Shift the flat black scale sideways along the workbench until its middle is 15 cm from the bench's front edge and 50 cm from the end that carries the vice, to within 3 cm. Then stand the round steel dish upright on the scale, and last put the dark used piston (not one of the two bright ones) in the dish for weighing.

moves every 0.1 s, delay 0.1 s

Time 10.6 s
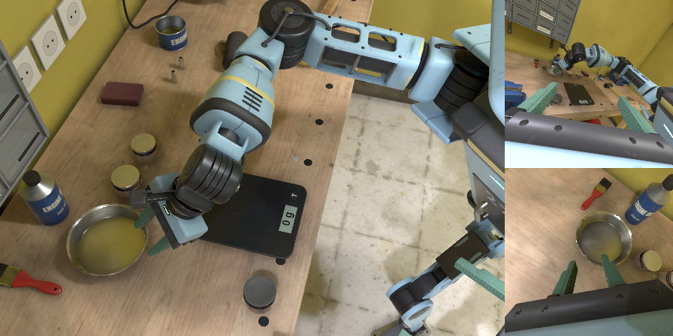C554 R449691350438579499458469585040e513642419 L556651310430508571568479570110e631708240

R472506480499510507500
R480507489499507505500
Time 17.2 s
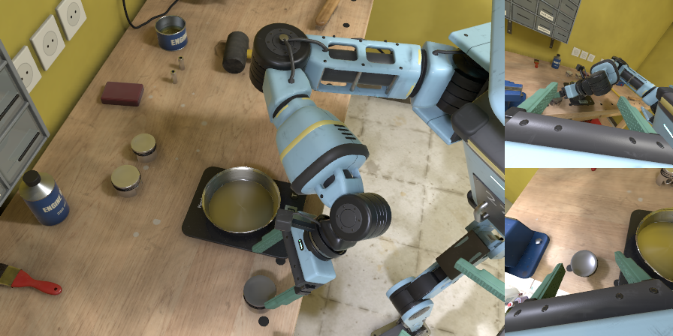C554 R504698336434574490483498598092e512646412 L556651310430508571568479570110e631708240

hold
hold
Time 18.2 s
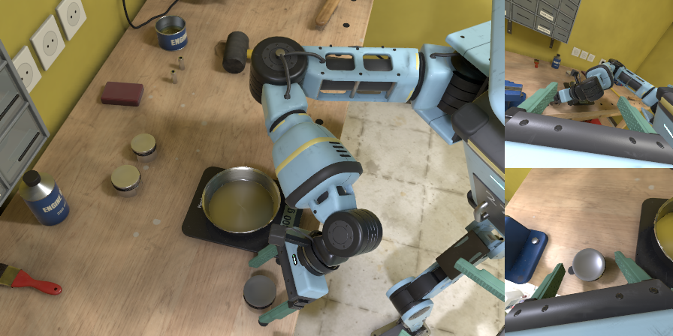C554 R500707334434574490484499599092e512651412 L556651310430508571568479570110e631708241

R498507500499500500460
R499504501500500500460
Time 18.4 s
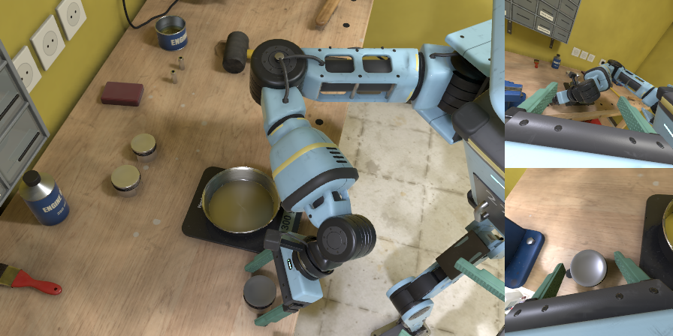C554 R499709334434574489484500599075e512652412 L556651310430508571568479570110e631708241

R499500500500500500472
hold
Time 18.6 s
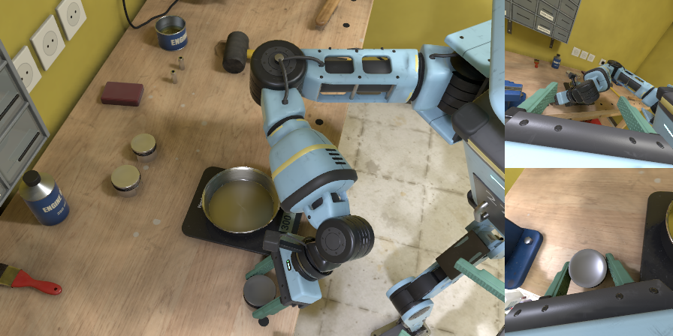C554 R499709334434574489484500599057e512652412 L556651310430508571568479570110e631708241

hold
R500495501500501500500
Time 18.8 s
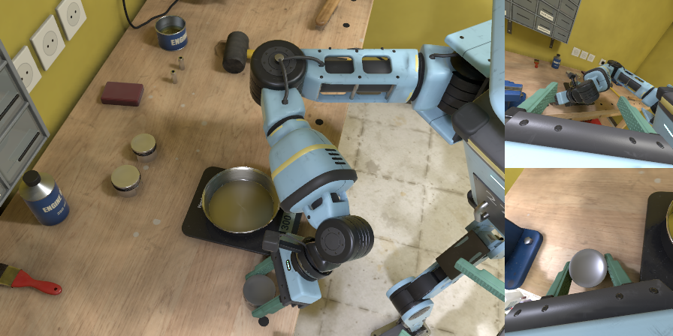C554 R499709334434574489484500599057e512652412 L556651310430508571568479570110e631708241

R500488502500503500500
R499476506500505500500
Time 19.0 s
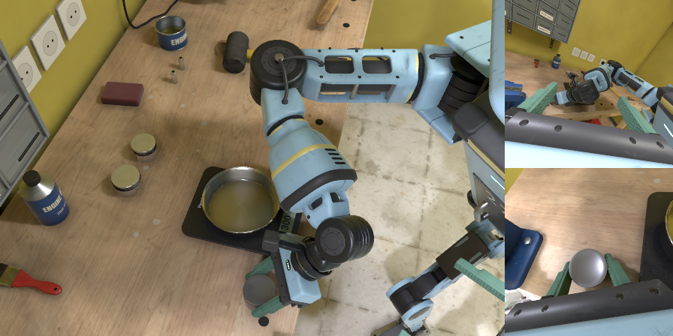C554 R499708334434574490485500599057e512651412 L556651310430508571568479570110e631708241

R498467511500506500500
R496464522501509500500
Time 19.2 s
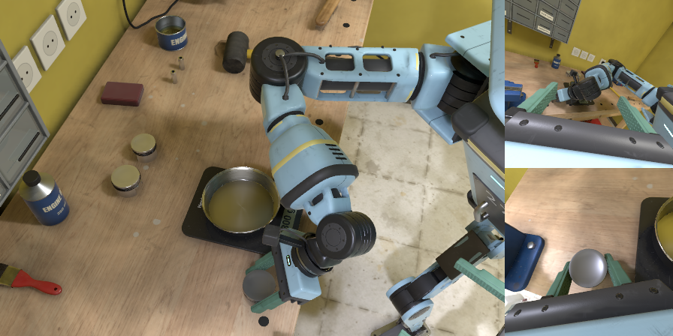C554 R499702336433574492489500599057e512648414 L556651310430508571568479570110e631708241

R495467533501511500500e504482521
R493478543500511500500e506487532
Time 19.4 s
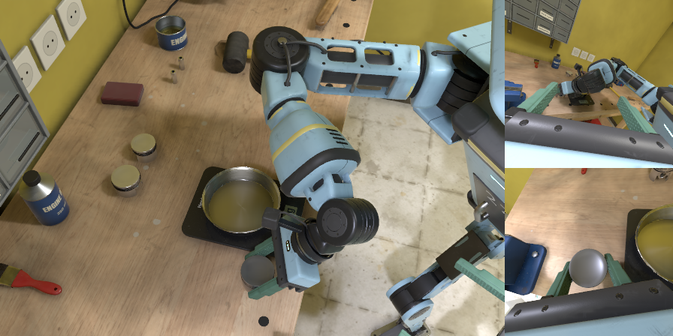C554 R498694342433574498497500600057e513644419 L556651310430508571568479570110e631708241

R492490550500511500500e507496541
R492499553500510500500e510503543
